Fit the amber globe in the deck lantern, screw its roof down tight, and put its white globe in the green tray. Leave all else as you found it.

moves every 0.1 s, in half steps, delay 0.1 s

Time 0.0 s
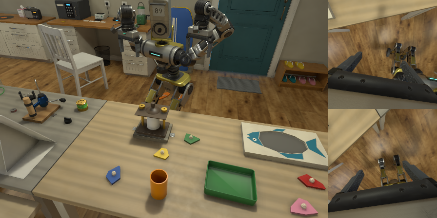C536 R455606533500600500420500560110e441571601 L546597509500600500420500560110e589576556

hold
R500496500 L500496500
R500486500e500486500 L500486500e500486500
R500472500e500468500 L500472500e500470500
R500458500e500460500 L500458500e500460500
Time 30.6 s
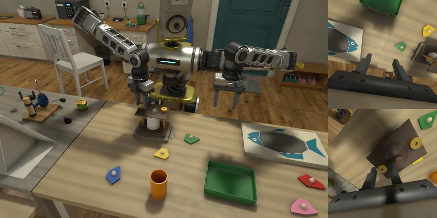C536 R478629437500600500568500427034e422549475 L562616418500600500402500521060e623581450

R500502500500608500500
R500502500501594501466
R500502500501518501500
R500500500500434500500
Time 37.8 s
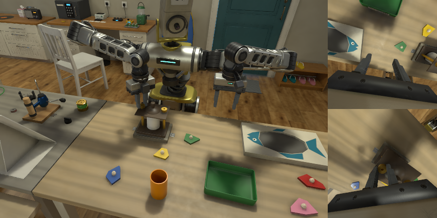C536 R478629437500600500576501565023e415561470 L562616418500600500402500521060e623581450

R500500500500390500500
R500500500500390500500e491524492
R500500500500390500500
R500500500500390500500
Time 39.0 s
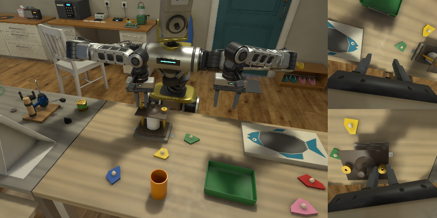C536 R478629437501600500400501493023e411576464 L562616418500600500402500521060e623581450

R500500500500396500500
R500500500500436500500
hold
hold
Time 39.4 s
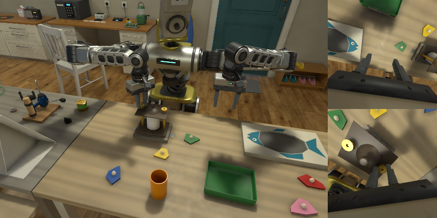C536 R478629437500600500421501438023e411580463 L562616418500600500402500521060e623581450

R500500500500500500500
R500500500500506500511
R500500500500546500500
R500498500500588500500e501478507
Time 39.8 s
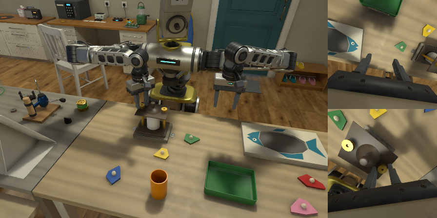C536 R478629437500600500417501444034e411580463 L562616418500600500402500521060e623581450

R500498500500606500500
R500498500500610500500
R500498500500610500500
R500500500500610500500e503476508
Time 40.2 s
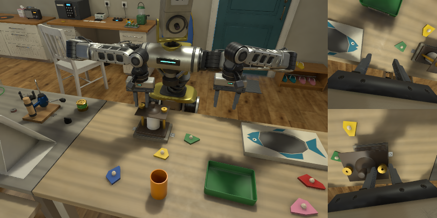C536 R478629437500600500402500520034e411576464 L562616418500600500402500521060e623581450

R500500500500610500500
R500500500500608500500
R500500500500608500500e506476508
R500500500500610500500
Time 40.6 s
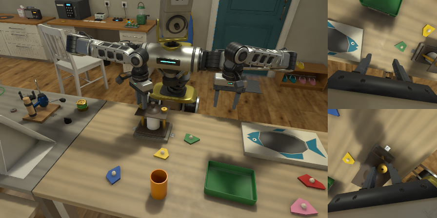C536 R478629437500600500449500586034e412571466 L562616418500600500402500521060e623581450

R500498500500610500500
R500500500500610500500e507472510
R500500500500610500500
R501500501500610500500
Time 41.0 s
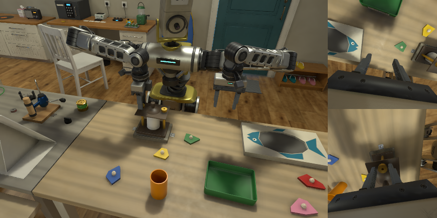C536 R478628437500600500530500595034e413566468 L562616418500600500402500521060e623581450

R500500500500610500500e510472513
R500500500500610500500
R500500500500608500500
R500500500500608500500
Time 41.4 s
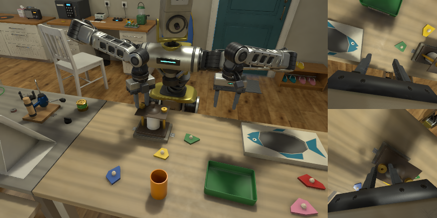C536 R478629437500600500591500542034e416560470 L562616418500600500402500521060e623581450

R500500500500610500500e518466515
R500500500500610500500
R500498500500610500500
R500500500500610500500
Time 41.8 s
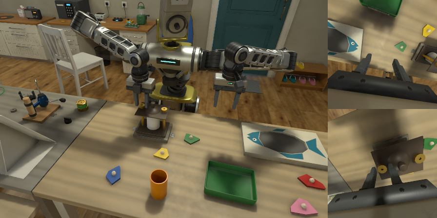C536 R478629437500600500592500461034e419553473 L562616418500600500402500521060e623581450

R500500500501608501500e530466518
R500502500501608501500
R500502500500610500500
R500502500500594500466
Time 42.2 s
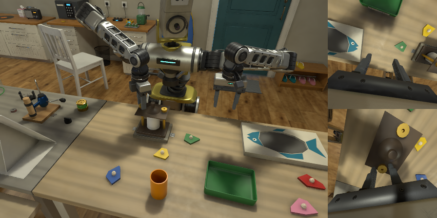C536 R478629437500600500533500405034e425546477 L562616418500600500402500521060e623581450

R500500500500516500500
R500500500500434500500
R500500500500396500500
R500498500500390500500
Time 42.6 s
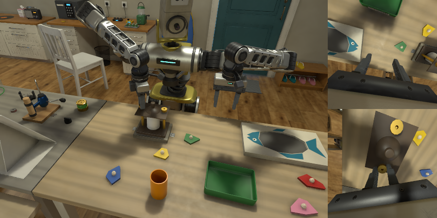C536 R478629437500600500538500408025e426545478 L562616418500600500402500521060e623581450

R500498500500390500500
R500498500500390500500e477528486
R500498500500390500500
R500498500500392500500
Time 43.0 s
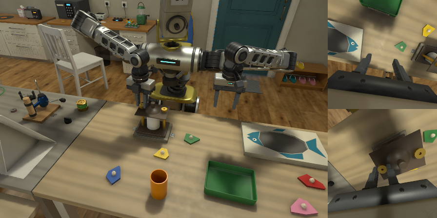C536 R478629437500600500594500467025e420552474 L562616418500600500402500521060e623581450

R500498500500392500500
R500498500500390500500e486526489 L500500500
R500498500500390500500
R500498500500390500500
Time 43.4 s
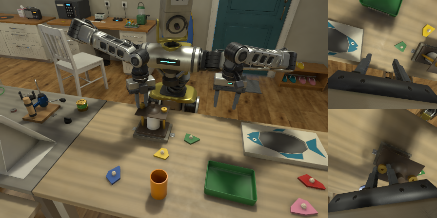C536 R478629437500600500588500548025e416559470 L562616418500600500402500521060e623581450

R500498500500390500500e490524490
R500496500500390500500
R500496500500390500500
R500496500500392500500
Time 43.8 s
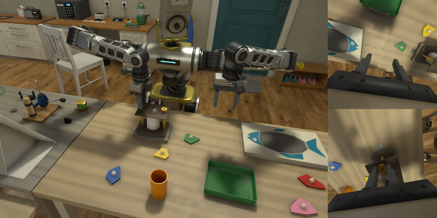C536 R478629437500600500523500597025e414565468 L562616418500600500402500521060e623581450

R500496500500392500500e496520493
R500496500500390500500
R500496500500390500500
R500496500500390500500e496518493
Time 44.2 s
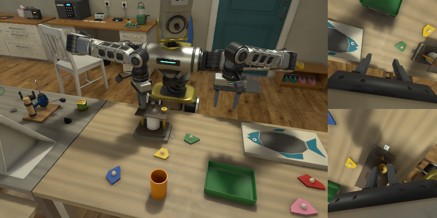C536 R478629437500600500444500583025e412571466 L562616418500600500402500521060e623581450

R500496500500390500500
R500496500500390500500
R500494500500390500500e497518494
R500498500500390500500
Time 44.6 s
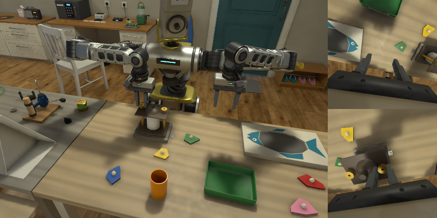C536 R478628437501600500401501514025e411576464 L562616418500600500402500521060e623581450

R500502500500390500500
R500500500500390500500e501516493
R500500500499390501500
R501500501499398501500
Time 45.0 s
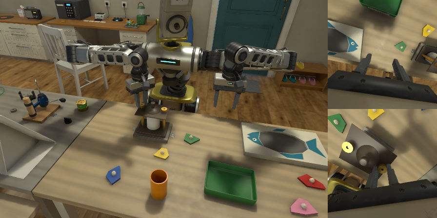C536 R478628437501600500424501436025e411580463 L562616418500600500402500521060e623581450

R500500500501438501500
R500500500501478501500
hold
hold
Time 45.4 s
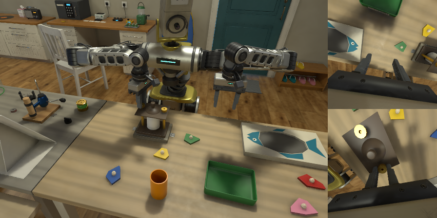C536 R478628437500600500454500411025e411582462 L562616418500600500402500521060e623581450

R500486500500502500500 L483500503500508500500
R499474501500504500500 L463502509500518500495
R493472501500512500500 L432502517500532500500
R484478504500522500500 L404504523500544500495
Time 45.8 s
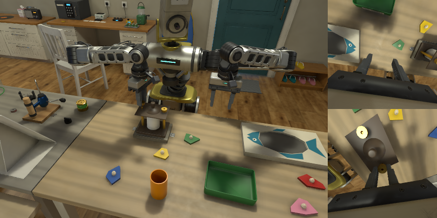C536 R478624437500600500451500413025e411581462 L556616419500600500405500531055e621579447

R470500507500532500500e475494526 L386504524500552500500e422462442
R455526511500542500500e461508534 L380504527500556500495e406462444
R436548516501558499500e444524548 L378504529500558500500e398468447
R419562519500570500500e435532562 L378506529501558501497e391476451
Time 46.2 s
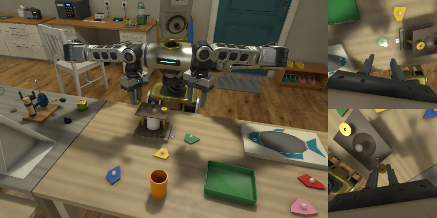C536 R470627439500600500429500430025e406580467 L531617425501600499425501566046e605572435

R412568523500576500500e435536574 L384506526501554501500e392484461
R412568523500578500500e442536578 L395504523499548501500
R419562522500574500500 L424502517499536501500
R428558519500566500500 L455502511500522503500
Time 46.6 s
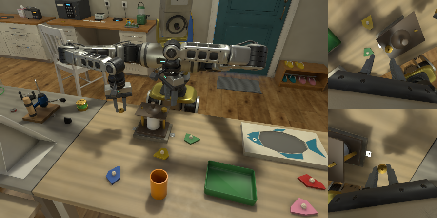C536 R451642444501600500402501481025e393588482 L507618431501600500456501590043e581568426

R448558513500554500500 L480500503500510503500
R466560509501540501500 L494500500
R484556504500526503500 L500500500500500500500
R496550501499516501500 L500500500
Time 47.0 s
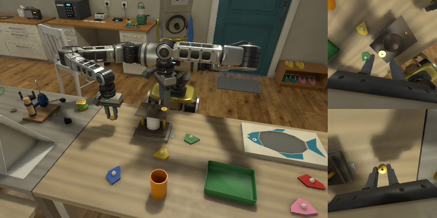C536 R441655447500600501402500518025e387595494 L502618431500600500462500593043e575568425

R500536500
R501522499
R501510499
R500502500500500500518
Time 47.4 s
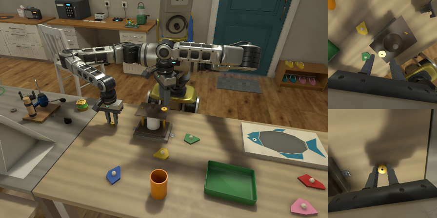C536 R441662447500600500403500523025e387598494 L502618431500600500462500593043e574568425

hold
hold
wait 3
R500498500
R500486500
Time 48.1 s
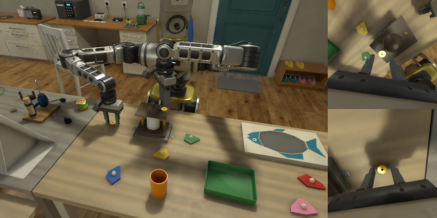C536 R441662447500600500403500523043e387598494 L502618431500600500462500593043e574568425

R500470500
R493450501
R486434503e494470520
R469420506
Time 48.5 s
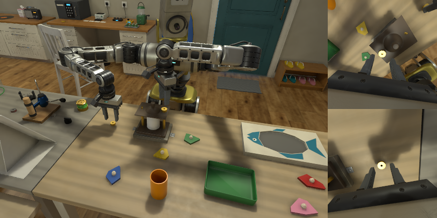C536 R440653447500600500403500523043e386596495 L502618431500600500462500592043e574568425

R455410509
R446404512
R445400513
R448404510
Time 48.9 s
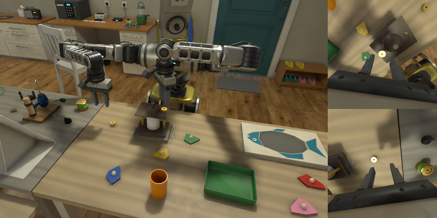C536 R430633449500600500403500523043e384591503 L502618431500600500462500593043e574568425

R453416510
R465440507
R479462504
R490482501
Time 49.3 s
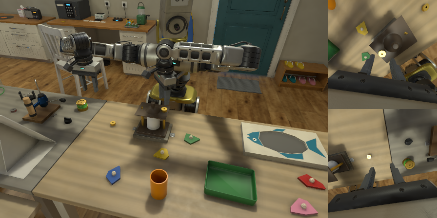C536 R421617451500600500403500523043e384588508 L502618431500600500462500593043e574568425

hold
hold
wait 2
L500512500500500500496
L500526500500500500491
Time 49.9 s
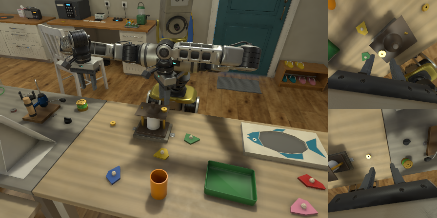C536 R420615451500600500403500523043e384587508 L502618431500600500462500593043e574568425

L503540500
L501548501
L501540501e499512493
L500526500e499504496
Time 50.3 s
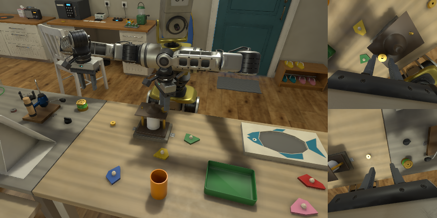C536 R420615451500600500403500523043e384587508 L503627432500600500462500593034e575572424

L500514500
hold
hold
L500498500500500500466
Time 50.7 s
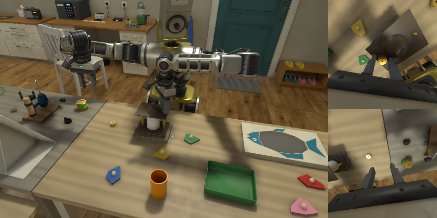C536 R420616451500600500403500523043e384587508 L503630432500600500462500592034e575573423

hold
hold
hold
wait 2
L500500500500454500500
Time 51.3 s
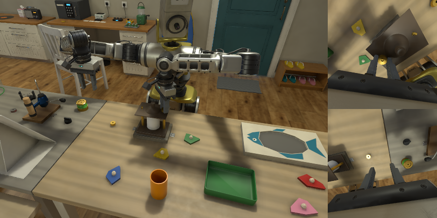C536 R420615451500600500403500523043e384587508 L503630431500600500462500592024e575573423

L500500500500408500500
L500500500500392500500e500474511
L500500500500390500500
L500500500500390500500
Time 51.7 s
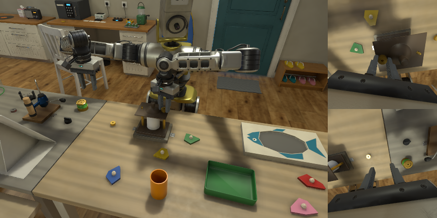C536 R420616451500600500403500523043e384587508 L503630432500600499414500550024e574569424

L500500500500390500500e499472513
L500500500501390501500
L500500500501390501500e499470516
L501500499500390500500
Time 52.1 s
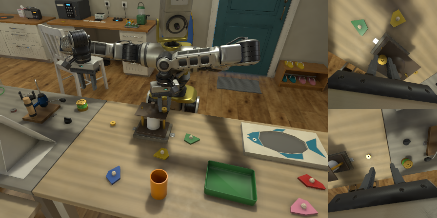C536 R420615451500600500403500523043e384587508 L503630432500600500405500469024e574564427

L501500499500390500500
L501500499500392500500e494470520
L503500500501392499500
L503500500501390499500
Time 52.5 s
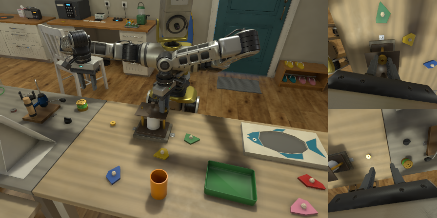C536 R420616451500600500403500523043e384587508 L503630431500600500458500409024e573557431

L501500501501390499500e489466525
L501500501501390499500
L501500501501390499500
L501500501501390499500e483466531
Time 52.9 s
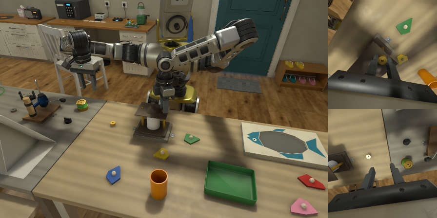C536 R420616451500600500403500523043e384587508 L503630431500600500540500408024e571550436

L501500501501390499500
L501500501501392499500
L501500501500392500500
L501500501500390500500
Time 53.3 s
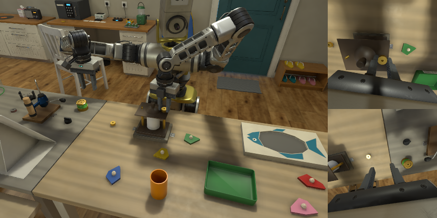C536 R420616451500600500403500523043e384587508 L503630431500600500595500468024e567543443

L501500501500390500500e489486517
L501500501500390500500e500500500
L501500501501392499500e503504494
L501500501501392499500e500500500
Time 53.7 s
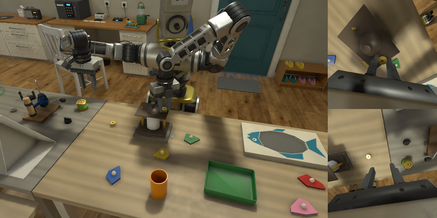C536 R420616451500600500403500523043e384587508 L503630431500600500587500549024e564540447

L500500500501398501500e497496503
L500500500500436500500
L500500500500478500500
hold
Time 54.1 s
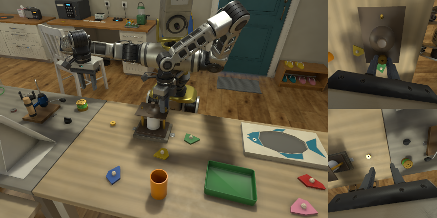C536 R420615451500600500403500523043e384587508 L503630431500600500545501589024e563539448

hold
L500498500500546500510
L499498501500594500500
L500496500500608500500
